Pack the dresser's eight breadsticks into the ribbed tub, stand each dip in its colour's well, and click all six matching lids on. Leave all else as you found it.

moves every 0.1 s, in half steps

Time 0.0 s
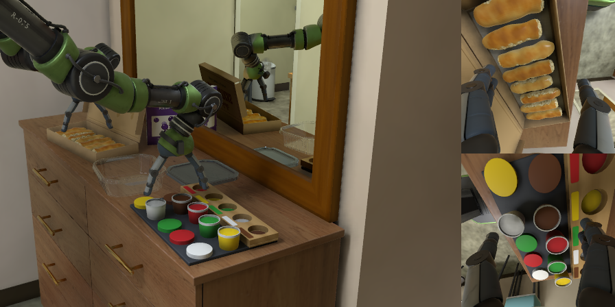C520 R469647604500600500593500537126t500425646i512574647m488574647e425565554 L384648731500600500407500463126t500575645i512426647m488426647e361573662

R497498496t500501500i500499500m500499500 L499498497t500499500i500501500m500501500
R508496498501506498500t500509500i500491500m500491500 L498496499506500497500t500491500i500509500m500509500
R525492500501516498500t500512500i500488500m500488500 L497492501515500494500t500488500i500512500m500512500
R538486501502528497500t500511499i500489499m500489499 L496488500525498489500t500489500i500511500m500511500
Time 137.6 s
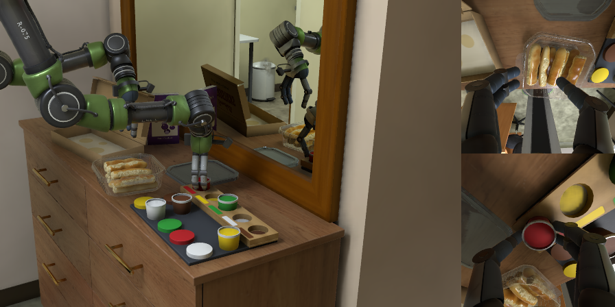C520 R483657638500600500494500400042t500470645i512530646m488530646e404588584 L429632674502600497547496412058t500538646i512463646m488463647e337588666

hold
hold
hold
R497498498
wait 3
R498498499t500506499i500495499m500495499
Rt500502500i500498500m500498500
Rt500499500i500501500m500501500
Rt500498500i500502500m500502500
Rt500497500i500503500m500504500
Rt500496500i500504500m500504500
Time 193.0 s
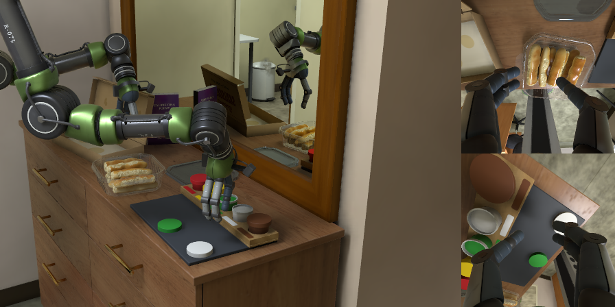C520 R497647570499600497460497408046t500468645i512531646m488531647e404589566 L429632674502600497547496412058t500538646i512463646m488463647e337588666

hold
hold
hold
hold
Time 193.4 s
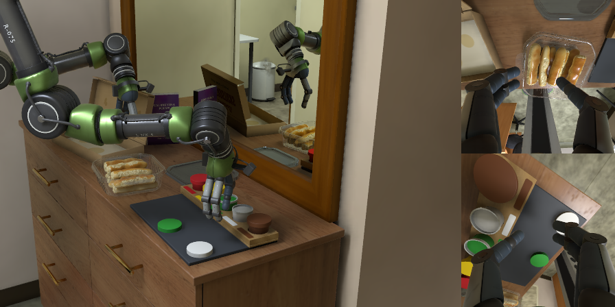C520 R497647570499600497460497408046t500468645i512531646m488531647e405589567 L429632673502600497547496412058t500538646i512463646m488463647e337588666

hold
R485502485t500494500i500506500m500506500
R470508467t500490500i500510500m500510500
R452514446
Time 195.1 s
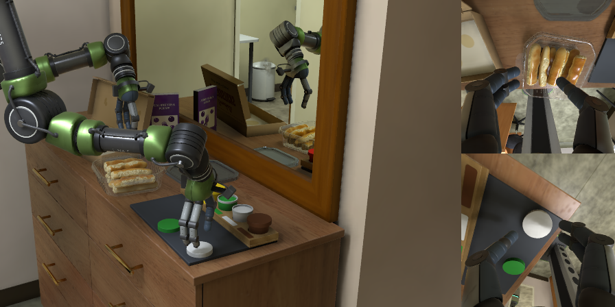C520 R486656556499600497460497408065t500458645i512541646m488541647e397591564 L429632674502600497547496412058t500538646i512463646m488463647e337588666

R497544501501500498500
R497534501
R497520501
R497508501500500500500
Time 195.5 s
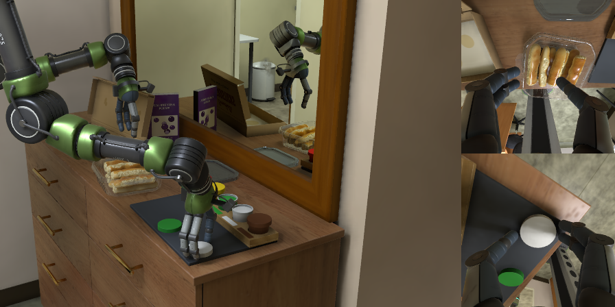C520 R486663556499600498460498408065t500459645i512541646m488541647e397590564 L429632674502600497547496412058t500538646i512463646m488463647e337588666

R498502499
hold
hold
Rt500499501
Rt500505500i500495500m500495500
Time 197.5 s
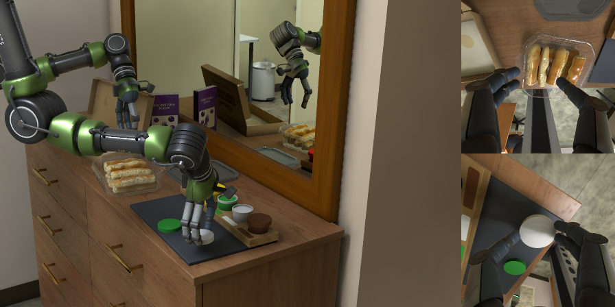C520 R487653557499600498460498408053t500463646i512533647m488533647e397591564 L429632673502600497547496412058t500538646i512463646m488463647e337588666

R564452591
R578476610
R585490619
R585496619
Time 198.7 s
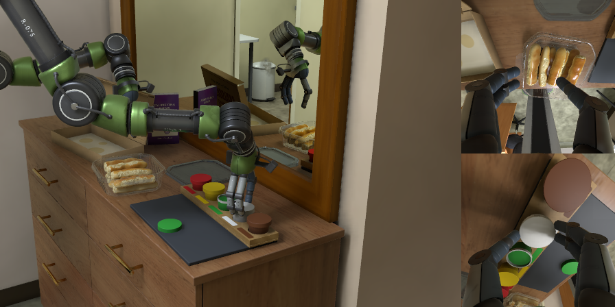C520 R511653590499600498460497408053t500463646i512533647m488533647e418583572 L429632673502600497547496412058t500538646i512463646m488463647e337588666

hold
Rt500502500i500498500m500498500
Rt500499500i500499500m500499500
Rt500498500i500502500m500502500
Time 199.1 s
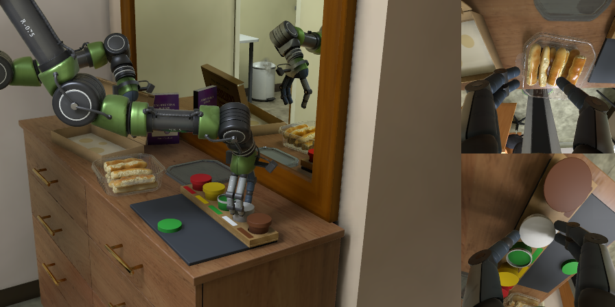C520 R511653590499600498460497408054t500462646i512533647m488533647e418583572 L429632674502600497547496412058t500538646i512463646m488463647e337588666

Rt500497500i500503500m500503500
Rt500496500i500505500m500504500
Ri500507500m500506500
Rt500499500i500505500
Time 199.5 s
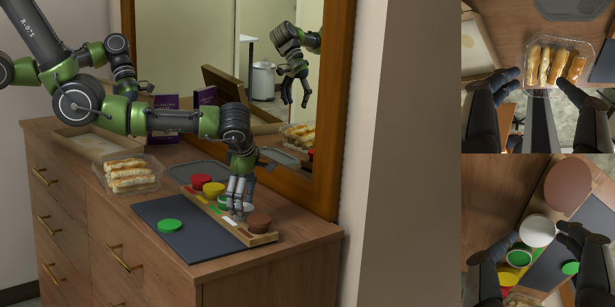C520 R511653590499600498460498408062t500458646i512538647m488537647e418583572 L429632674502600497547496412058t500538646i512463646m488463647e337588666

hold
R498490499
R498474499
R485462498
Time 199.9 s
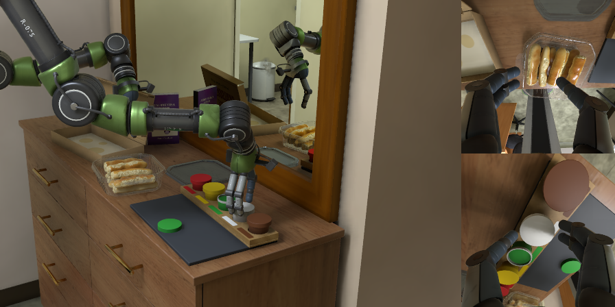C520 R511651590499600498460498408065t500458646i512540647m488540647e418583572 L429632674502600497547496412058t500538646i512463646m488463647e337588666

R458458497
R425466495
R396480490
R378494489
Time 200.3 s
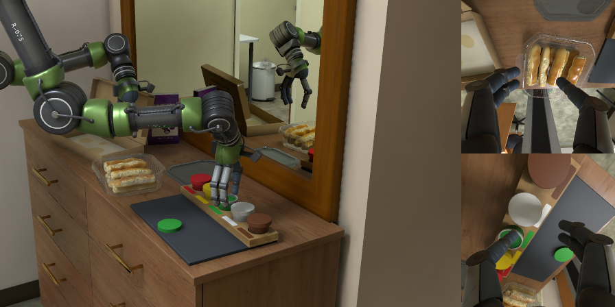C520 R499646589499600498460498408065t500458646i512540647m488540647e408587571 L429632674502600497547496412058t500538646i512463646m488463647e337588666

R369502488 L496498500
R367504488
R367506488
R380504490
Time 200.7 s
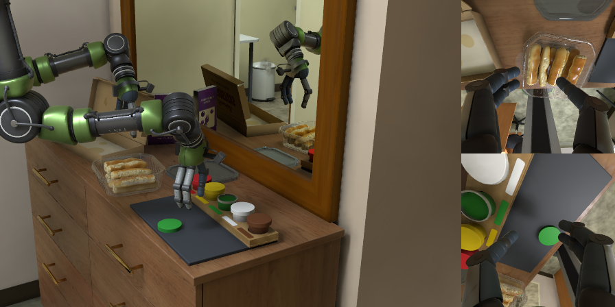C520 R478647586499600498460498408065t500458646i512540647m488540647e387593570 L429632673502600497547496412058t500538646i512463646m488463647e337588666

R396504492
R427502496
R458502497
hold
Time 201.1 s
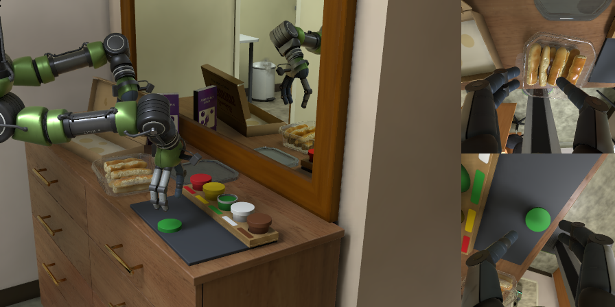C520 R466647586499600498460498408065t500458646i512540647m488540647e373593570 L428632674502600497547496412058t500538646i512463646m488463647e337588666

hold
hold
hold
R497524498
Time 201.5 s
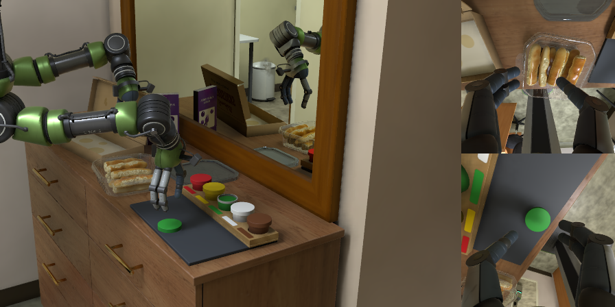C520 R466648586499600498460498408065t500458646i512540647m488540647e373593570 L429632674502600497547496412058t500538646i512463646m488463647e337588666

R497548498
R497570498
R498574499
R498564499
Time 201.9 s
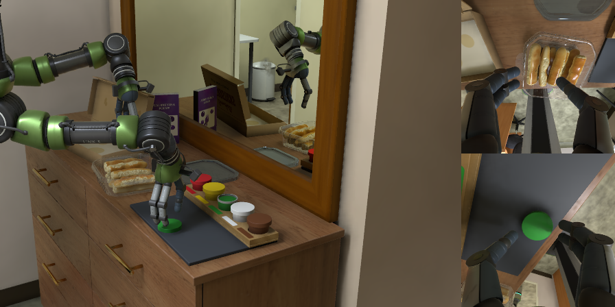C520 R466659585499600498460497408065t500458646i512540647m488540647e374593570 L429632674502600497547496412058t500538646i512463647m488463647e337588666

R498546499
R497526501
hold
hold
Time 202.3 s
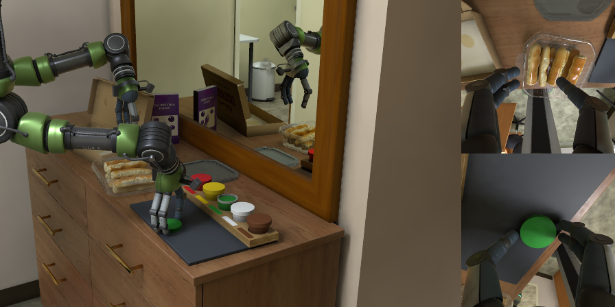C520 R466663585499600498460498408064t500459646i512540647m488540647e374593570 L429632674502600497547496412058t500538646i512463646m488463647e337588666

Rt500499500
hold
hold
Rt500505500i500495500m500495500
hold
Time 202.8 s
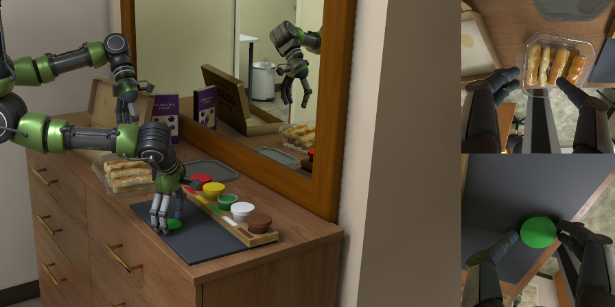C520 R466663585499600499460498408062t500459645i512538647m488538647e374593570 L429632674502600497547496412058t500538646i512463646m488463647e337588666

Ri500495500m500495500
Rt500505500i500495500m500495500
Rt500505500i500495500m500495500
Rt500501500i500499500m500499500
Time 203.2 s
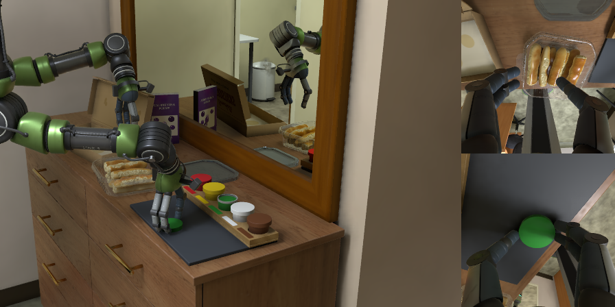C520 R466663586499600499460498408056t500460645i512533647m488533647e374593570 L429632674502600497547496412058t500538646i512463647m488463647e337588666

Rt500505499i500498499m500498499
Rt500506499i500497499m500497499
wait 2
R497492498
R497478498
R498452499t500505500m500497500
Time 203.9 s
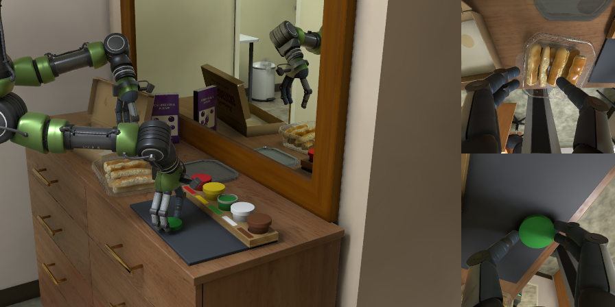C520 R466661585499600498460498408053t500462645i512532646m488533646e374593570 L429632674502600497547496412058t500538646i512463646m488463647e337588666

R502422501
R523412513
R557424534
R592450554
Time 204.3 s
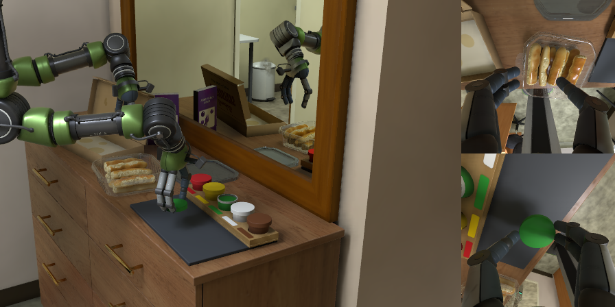C520 R471649588499600498460498408053t500462645i512533646m488533647e376593570 L428631673502600497547496412058t500538646i512463646m488463647e337588666

R614474566
R623490571
R626496573
R611504564
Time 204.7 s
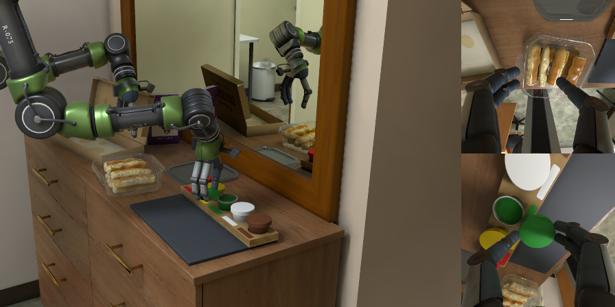C520 R492647600498600497460497408053t500462645i512533646m488533647e397591573 L429632674502600497547496412058t500538646i512463646m488463647e337588666

R586516551
R554526535
R525530516
R508524507
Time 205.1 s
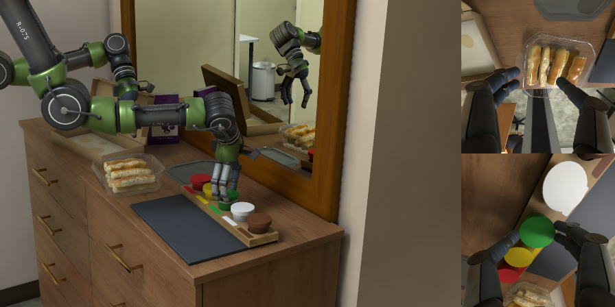C520 R501652606498600498460497408053t500462645i512533646m488533647e410587576 L429632674502600497547496412058t500538646i512463646m488463647e337588666

hold
hold
hold
hold
Rt500502500i500498500m500498500
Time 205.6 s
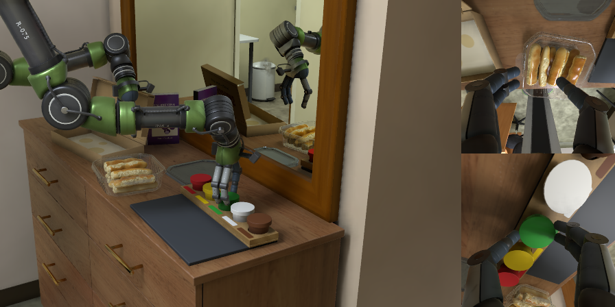C520 R501653606499600498460497408054t500462645i512533646m488533647e410586576 L429632674502600497547496412058t500538646i512463646m488463647e337588666

Rt500499500i500499500m500499500
Rt500498500i500502500m500502500
Rt500497500i500503500m500503500
Rt500497500i500504500m500504500
Rt500498500i500505500m500505500
Rt500500501
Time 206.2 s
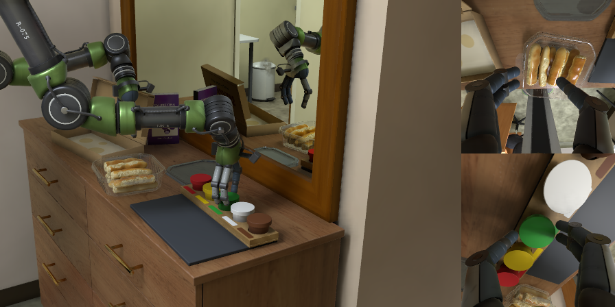C520 R501653606499600498460498408061t500458645i512537646m488537647e410586576 L429632673502600497547496412058t500538646i512463646m488463647e337588666

Rt500501500i500503500m500503500
R497490501
R497476501
R497462501
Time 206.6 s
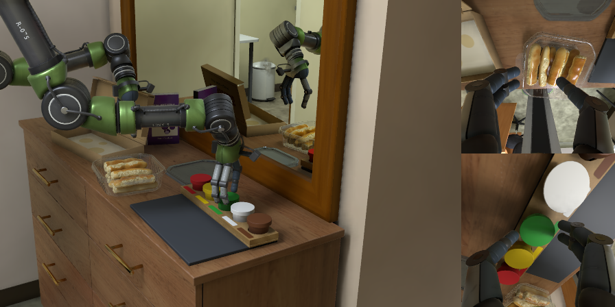C520 R502651606499600498460498408063t500460645i512539646m488540647e410587576 L429632673502600497547496412058t500538646i512463646m488463647e337588666

R497456501
R496462500
hold
hold
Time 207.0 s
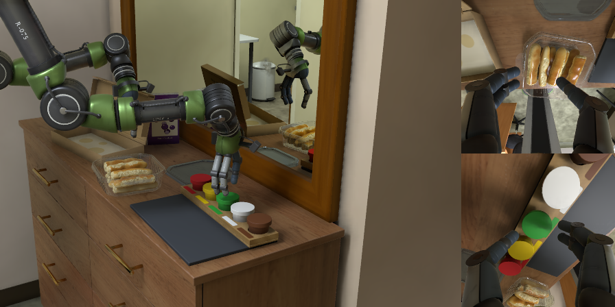C520 R501646606499600498460498408063t500460645i512539646m488540647e409587576 L429632673502600497547496412058t500538646i512463646m488463647e337588666

hold
R498496499
hold
R499496497t500504500i500496500m500496500
R513496480504500497500t500511500i500489500m500488500
R532496459507500495500t500509499i500493499m500493499
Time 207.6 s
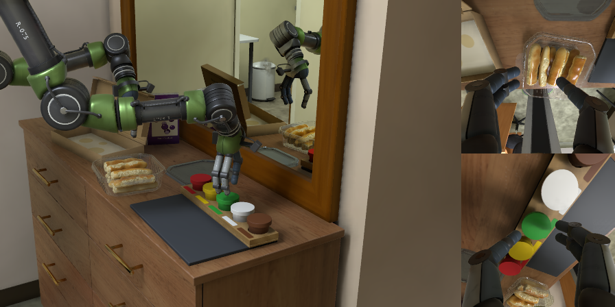C520 R503645604499600499460499408050t500466645i512533646m488533647e410587576 L429632674502600497547496412058t500538646i512463646m488463647e337588666

R555494430513500493500t500502500i500498500m500498500
R569494410516500493500t500502500i500499500m500498500
R580492398518500492500t500514497i500489498m500488498
R578496397518500492500t500503500i500497500m500497500
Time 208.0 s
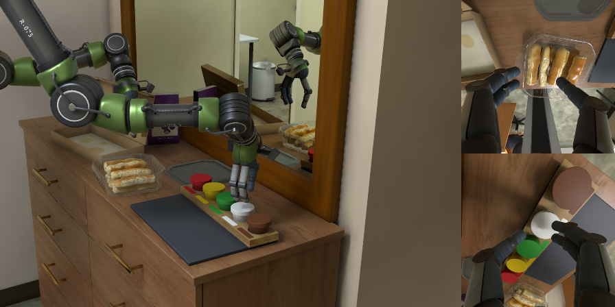C520 R515645590503600508460508409034t500475644i512527645m488526646e418583571 L429632673502600497547496412058t500538646i512463647m488463647e337588666

R564506414517500491500t500507499i500494500m500494499
R544518438514500492500t500495502i500502501m500503501
R523524467510500494500m500502501
R509524484
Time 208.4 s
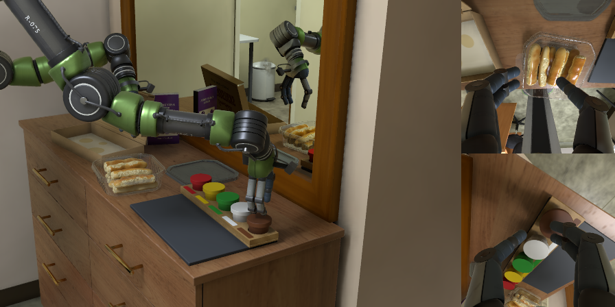C520 R523648581507599516461517410038t500472645i512527646m488527647e427578565 L429632673502600497547496412058t500538646i512463647m488463647e337588666

R500522496
R497518501
R497518501
R496522503i500501501
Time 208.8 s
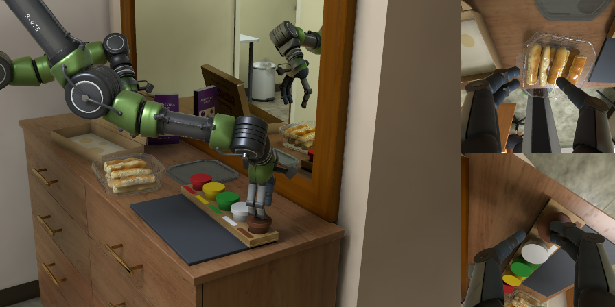C520 R523650580507598516461517410038t500471646i512527646m488526646e429576564 L428631674502600497547496412058t500538646i512463646m488463647e337588666

Rm500502501
R498520503
Ri500503502m500504502
Ri500504502m500505502
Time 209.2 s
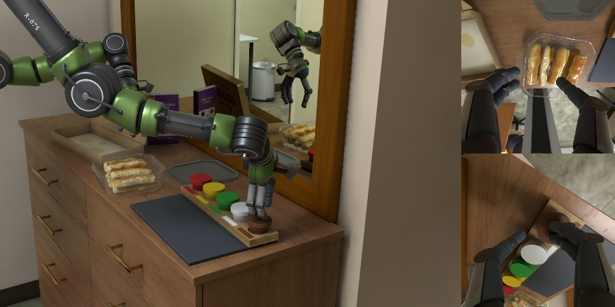C520 R523650580507599515461517410037t500471646i512526645m488525645e430576564 L428631674502600497547496412058t500538646i512463646m488463647e337587666

hold
Ri500505503m500506503
R496508503m500507503
R496488503i500505503
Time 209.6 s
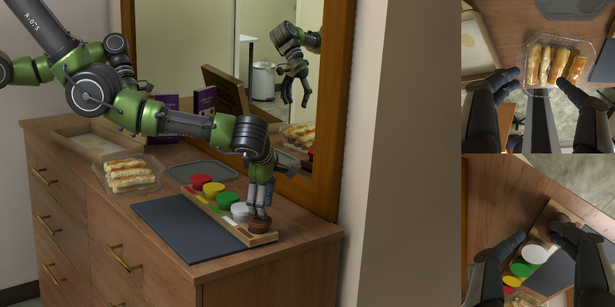C520 R523650580507599515460516410039t500471646i512527646m488527646e430576565 L428632674502600497547496412058t500538646i512463647m488463647e337587666

R488474514
R476462535i500504502m500506502
R461462558i500500499m500500499
R447472578i500498499m500497499
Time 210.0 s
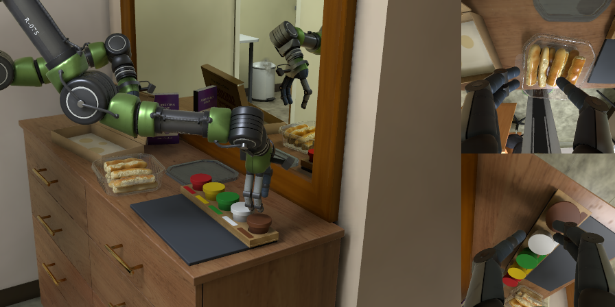C520 R520645586507599516461517410043t500471646i512530648m488531648e424580566 L429632673502600497547497412058t500538646i512463646m488463647e337588666

R447492578i500497499m500496499
R459512562i500498499
R476526539
R489530519
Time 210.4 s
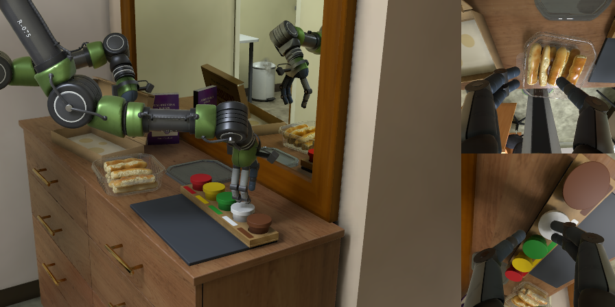C520 R513647596507598516461517410040t500471646i512528647m488528647e417584570 L428631674502600497547496412058t500538646i512463646m488463647e337588666

R496526507
R497520501
R496518500
R496522500
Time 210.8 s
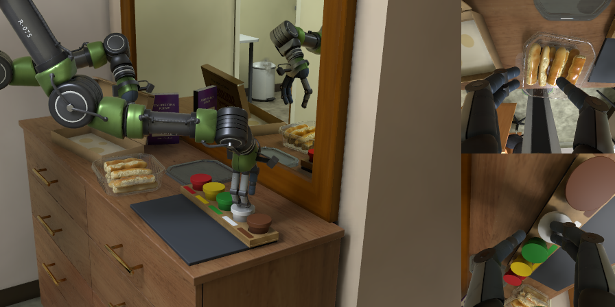C520 R513650596507598516461517410038t500471646i512526646m488526646e417583571 L428631673502600497547496412058t500538646i512463647m488463647e337588666

R495522502i500502501
R496520503m500502501
R496520503
Ri500504502m500504502
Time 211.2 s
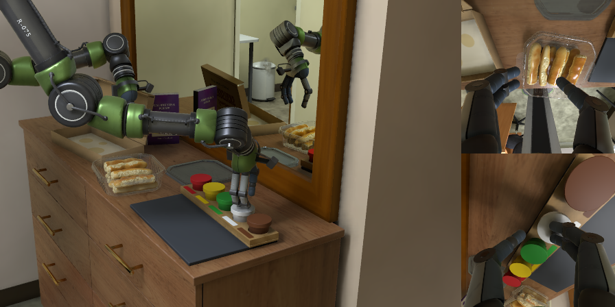C520 R513650596507599515461517410038t500471646i512526645m488526645e418583571 L428631673502600497547496412058t500538646i512463646m488463647e337587666

hold
Ri500505503
R496516503m500505503
R496498503i500506503
R494480506m500505503
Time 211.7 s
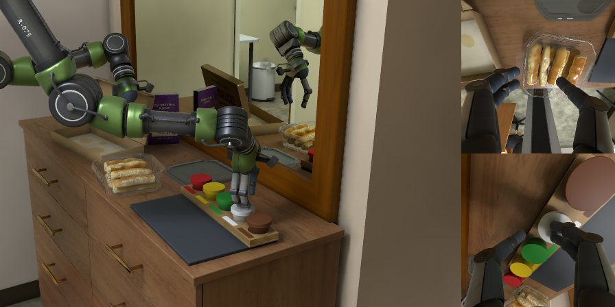C520 R514650596507599515461516409039t500471646i512527647m488528647e418583571 L428632674502600497547496412058t500538646i512463646m488463647e337587666

R482468524i500506502m500505502
R469460547
R455468569i500499499m500499499
R448482581i500497499m500497499
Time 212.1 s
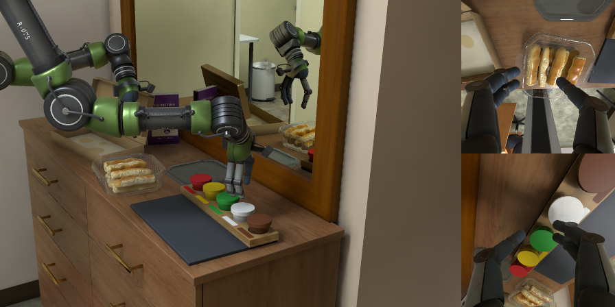C520 R509645604507599516461517410042t500471646i512531648m488530648e413586572 L429632673502600497547496412058t500538646i512463646m488463647e337588666

R454504570i500497499m500497499
R469520551i500498499
R484528528
R494528510
